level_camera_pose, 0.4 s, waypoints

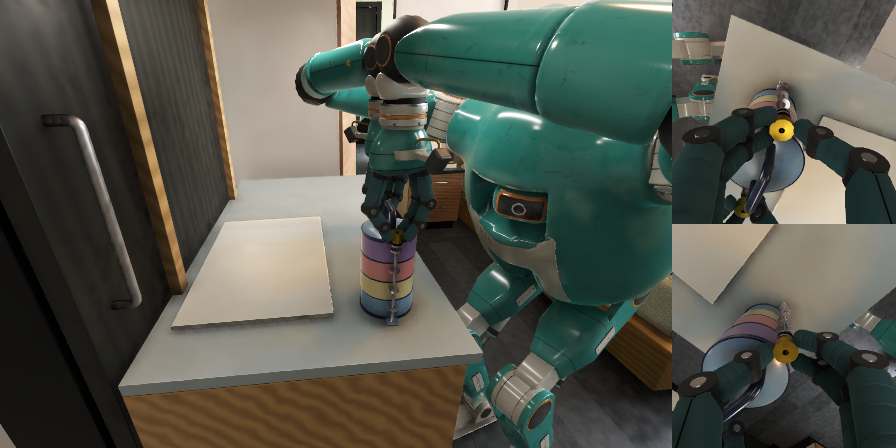R 80 210 551, 0 100 0, 61 0 80, 14, tips 0 -17 146, 12 16 147, -12 13 147. L 85 208 439, 0 100 -1, -92 0 -39, 14, tips 0 16 146, 12 -14 147, -12 -16 147. Base. Camera 1077, -1 41 91, 100 2 0
R520552388500600500561500580014t500500500i500500500m500500500 L521552360500600499408500461014t500500500i500500500m500500500 B500500500

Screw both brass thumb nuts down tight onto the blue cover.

R520552388500600500575500566000t500511496i500493497m500493497 L521552360500600499402500480000t500487494i500508496m500510496
